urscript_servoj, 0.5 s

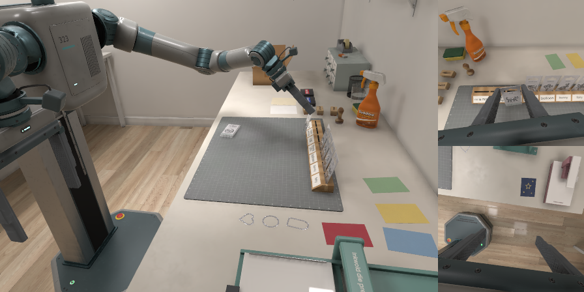R joints 13 111 -20 129 -77 73 -149, 366 -507 242, 0 0 -100, 0 -100 0, 128. L joints 60 28 -55 84 33 -74 52, 848 206 144, 66 -2 -75, 10 -99 11, 53. Torso joints 692. Base. Camera 773 -828 564, -22 84 -49, 97 22 -7
servoj([0.2269, 1.9378, -0.3468, 2.2440, -1.3459, 1.2711, -2.6082]) # right
rq_move(0) # right
servoj([1.0465, 0.4907, -0.9537, 1.4653, 0.5825, -1.2898, 0.9090]) # left
rq_move(150) # left
set_torso([0.692])
set_base([0.000, 0.000, 0.0000])

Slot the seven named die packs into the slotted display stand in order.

servoj([0.2293, 1.9389, -0.3490, 2.2454, -1.3449, 1.2700, -2.6082]) # right
servoj([1.0593, 0.4279, -0.9789, 1.3010, 0.5158, -1.1155, 0.8041]) # left
rq_move(161) # left
set_base([0.000, 0.000, -0.0001])
